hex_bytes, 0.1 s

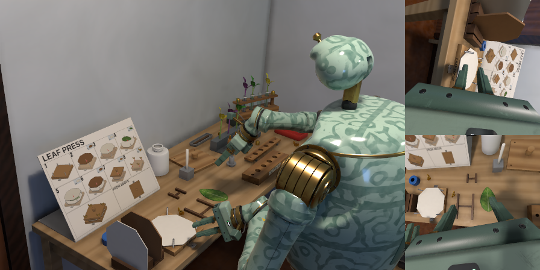R 102 742 1433, -56 80 19, 36 4 93, 76. L 22 855 1160, -89 44 13, -40 -88 27, 22. Base. Camera 1759, 2 42 91, 100 -4 0

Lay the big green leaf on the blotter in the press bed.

85184C84D78778F91C4F288288C7D37D97D9868CD0800800800
